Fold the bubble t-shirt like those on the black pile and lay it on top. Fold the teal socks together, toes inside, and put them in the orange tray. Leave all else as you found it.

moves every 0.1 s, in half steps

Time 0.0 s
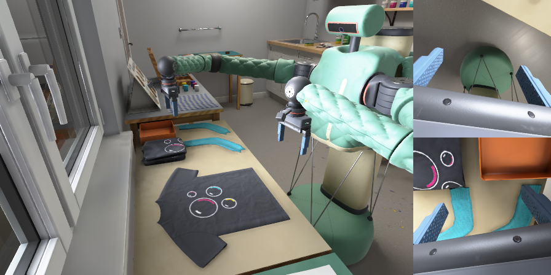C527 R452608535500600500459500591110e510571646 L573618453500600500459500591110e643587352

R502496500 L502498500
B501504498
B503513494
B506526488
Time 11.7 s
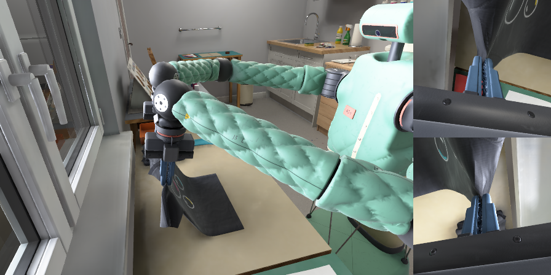C527 R453597438481598496404481477003e516562555 L467597378481598495596519522003e585576322

R492436500496500512500 L492434500496500512500
R492436500498500512500e504472488 L492436500496500512500
R490436500498500512500 L490434500498500512500
R488432500498500514500 L490434500498500512500e490476512
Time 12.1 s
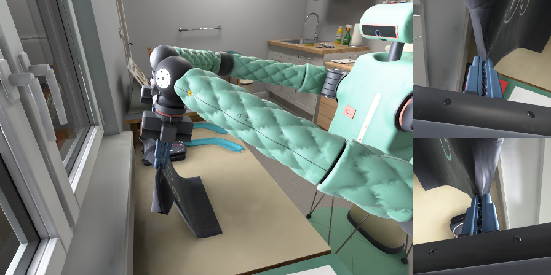C527 R451584438473596494407472478003e518555555 L465584377473596494594528522003e585571322

R488436500496500512500 L490436500498500512500e490476512
R490438498496500512500 L488438500496500512500e492478512
R490442498496500512500 L488440500496500512500
R490446498498500510500 L490444500496500512500
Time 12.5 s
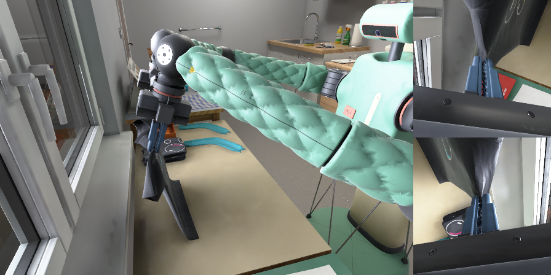C527 R448572437465593492409464479003e519550554 L463572377465593492591536521003e585565323

R490448500498500510500 L492448500498500510500
R494456500498500508500 L494456500498500508500
R494460500498500508500 L492460502498500508500
R494468502498500506500 L494466502498500506500
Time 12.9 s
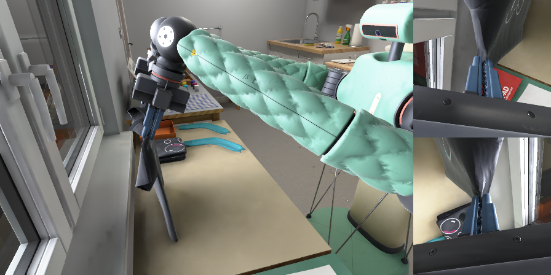C527 R447564437460591491411459479003e520546553 L461564376460591491589541521003e585561324

R496476502 L496476502498500504500
R500484502500500504500 L500484502
L500492502500500502500
R502496502
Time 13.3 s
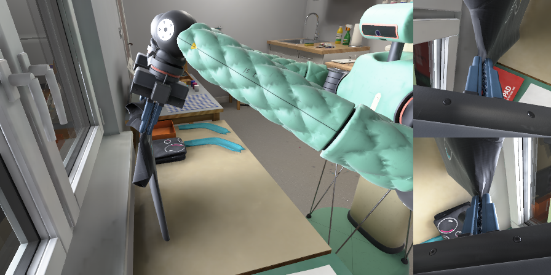C527 R446562436458590491412457479003e520544553 L460562376459591490588542521003e585560325

hold
hold
hold
hold
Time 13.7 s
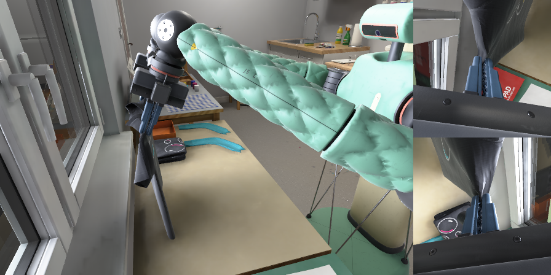C527 R446562436458591491412457479003e520544553 L460562376459591490588542521003e585560325

hold
hold
hold
hold
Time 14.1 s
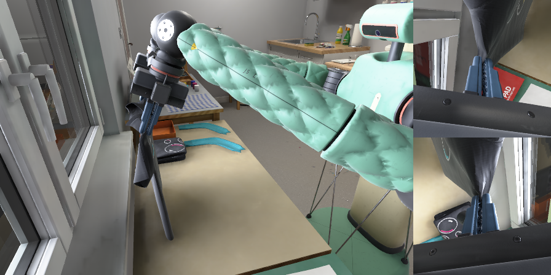C527 R446562436458591491412457479003e520544553 L460562376459591490588542521003e585560325

hold
hold
hold
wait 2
R506498504 L506496504
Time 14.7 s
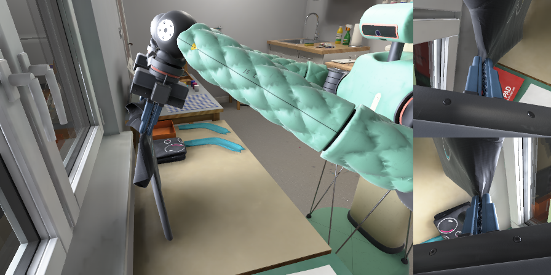C527 R446562436458591491412457479003e520544553 L460562376459591490588542521003e585560325

R510498506 L512498504
R516500508498500500500 L518500506
R522502510e498508506 L522502508498500502500
R528506510 L528504510
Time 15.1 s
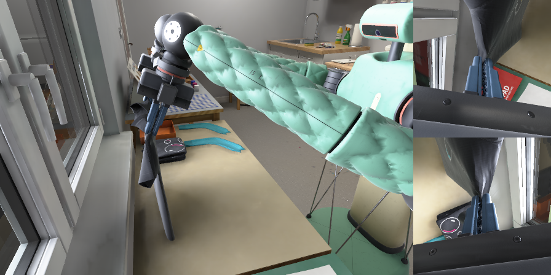C527 R449563438458590490412457479003e520545555 L464563377458590490588543520003e586561323

R532506512 L532506510
R534508510498500502500 L534508508e512510488
R532510510 L532510510500500502500
R534512510 L534512510
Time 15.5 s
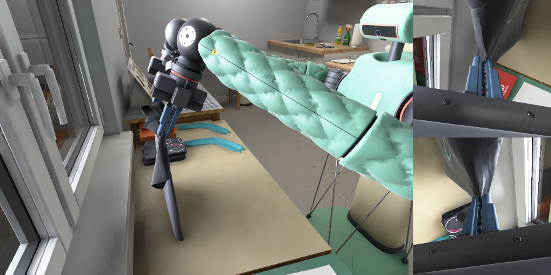C527 R456565439458590490412456480003e520546560 L470565378457590490587544520003e590562319

R532514512500500502500 L534514510500500502500
R534520510 L534520510500500504500
R536526510498500504500 L536524510
R540530510e500516520 L538530510498500502500
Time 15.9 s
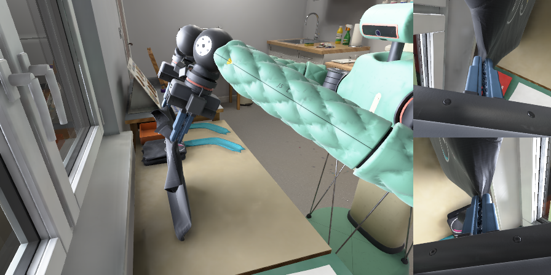C527 R462569441456589489413455480003e521548565 L476569380455589490587546520003e595565315

R542534512e500518520 L540534512498500502500
R542534512500500502500 L540536512
R542540512500500504500 L542540510500500502500
R542542512 L542542512500500502500
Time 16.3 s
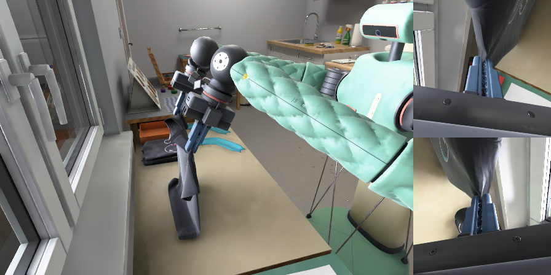C527 R471578443454588489414452480003e521551570 L485579382454588489586547520003e600570311

R542544512 L544540512500500504500
R544542514500500502500 L544540512
R544542514 L544542510498500502500e522522484
R544540512498500502500 L544540512498500502500
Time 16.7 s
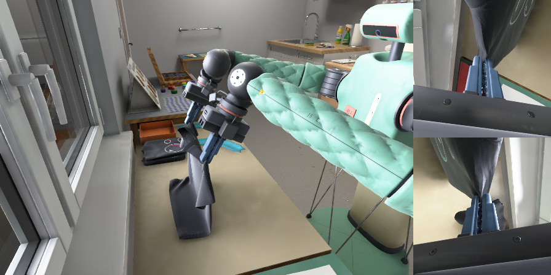C527 R480588445453587489415451480003e522555575 L494588384452587488585549520003e606574306

R544540512498500502500 L544540512
R544538512e500520512 L544540514500500502500
R546540512500500502500 L546540514500500502500
R552544514500500504500 L552542512
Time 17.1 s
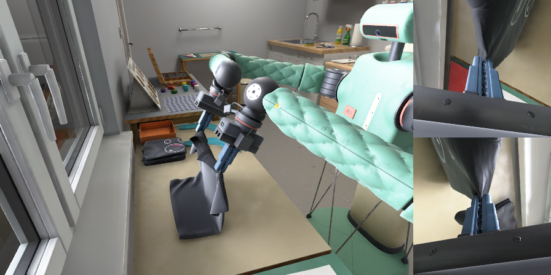C527 R489597447451586488416450480003e522558579 L503597386451586488584551520003e611578303

R554546514 L554546514498500502500
R556548514500500502500 L556548514498500504500
R556550516500500502500 L556550516
R556548516 L554548514500500502500e528520486
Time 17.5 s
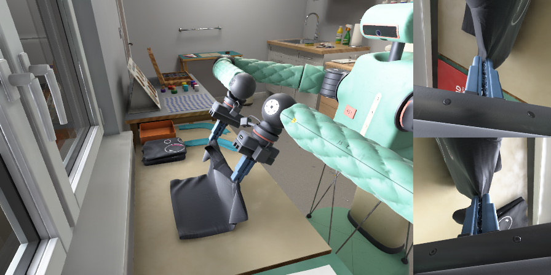C527 R500607450449585488417448480003e522563582 L514607389449585488583553520003e618583299

R554548514498500502500 L554546514500500502500
R550544512 L550544514
R548542512500500502500e498524504 L548542514500500502500
R540534512500500502500e500514502 L540532512
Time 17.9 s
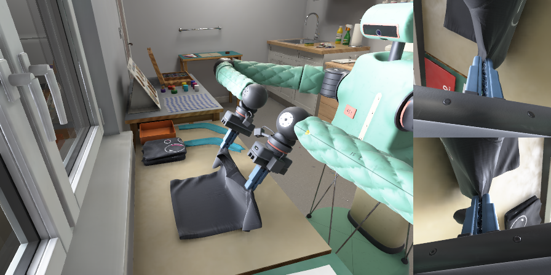C527 R510616452448585487418447481003e522568583 L524617391448584488582554520003e624587297

R534528510e498518504 L534528508498500502500
R526518508500500502500e498516498 L524518506
R516510506 L516508506
L510506504
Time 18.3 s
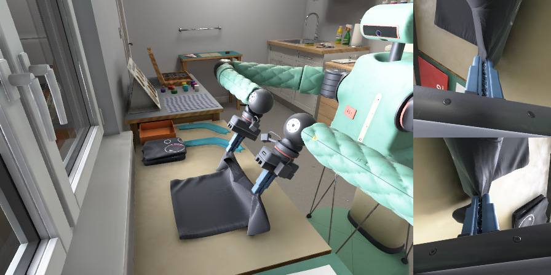C527 R515621453447584487418446481003e522570584 L529621392447584487582554519003e626589296

hold
hold
hold
hold
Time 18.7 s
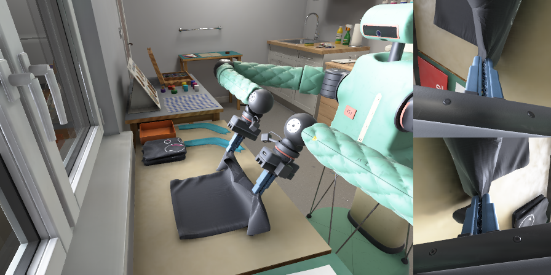C527 R515621453448584487418446481003e522570584 L529621392447584487582554519003e627589296

L500498502
hold
hold
hold
hold
L502496502
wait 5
R506502504 L506500504
R512506504 L510504504
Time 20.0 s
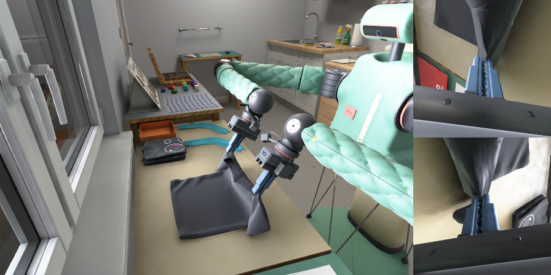C527 R515621453448584487418446481003e522570584 L529621392447584487582554519003e627589296

R518510506 L518510506500500500500
R524514508500500498500 L524514508
R530522510 L530520508500500498500
R534524510500500498500 L534522508
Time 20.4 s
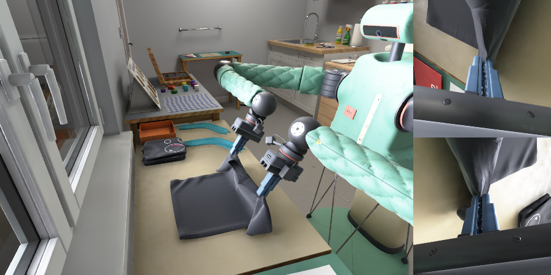C527 R519624454448585487418447481003e522572584 L533624393448584487582554519003e628591295

R536528510500500498500 L536526510502500498500
R536526508 L536526510502500498500
R532526508502500498500 L532526510e508508500
R530524508 L528524508500500498500
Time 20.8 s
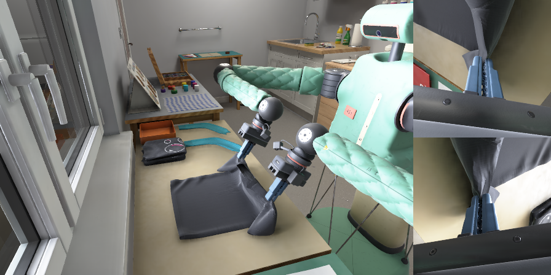C527 R526630456449585488417448480003e522575583 L540630395449585488583552520003e632593294

R528524508500500496500 L526524508500500496500
R524526508 L526526508
R522526508500500496500 L524524506500500496500
R524528508 L524526506
